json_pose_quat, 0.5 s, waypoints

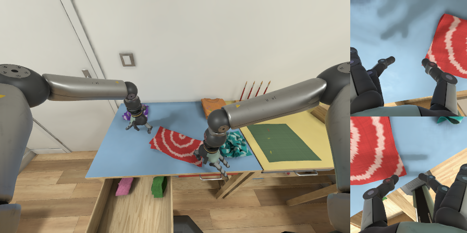R 408 -163 834, 7 -4 -100, -50 -86 0, 44, tips 0 -32 144, 23 103 129, 0 30 146, -23 102 129. L 615 185 840, 6 -3 -100, -32 -95 1, 60, tips 0 39 145, 23 -102 129, 0 -38 146, -23 -101 130. Base. Camera 138 -2 1408, 73 -2 -69, -3 -100 0
{"right": {"position": [0.408, -0.163, 0.834], "rotation": [0.011, 0.964, -0.261, 0.042], "gripper": 0.044, "thumb": [0.000, -0.032, 0.144], "index": [0.023, 0.103, 0.129], "middle": [0.000, 0.030, 0.146], "ring": [-0.023, 0.102, 0.129]}, "left": {"position": [0.615, 0.185, 0.840], "rotation": [0.011, 0.986, -0.161, 0.032], "gripper": 0.060, "thumb": [0.000, 0.039, 0.145], "index": [0.023, -0.102, 0.129], "middle": [0.000, -0.038, 0.146], "ring": [-0.023, -0.101, 0.130]}, "base": [0.000, 0.000, 0.000]}

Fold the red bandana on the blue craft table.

{"right": {"ring": [-0.023, 0.103, 0.130]}, "left": {"position": [0.605, 0.152, 0.846], "rotation": [0.004, 0.992, 0.130, 0.000], "gripper": 0.066, "thumb": [0.000, 0.043, 0.144], "index": [0.023, -0.103, 0.129], "middle": [0.000, -0.041, 0.146], "ring": [-0.023, -0.103, 0.129]}}
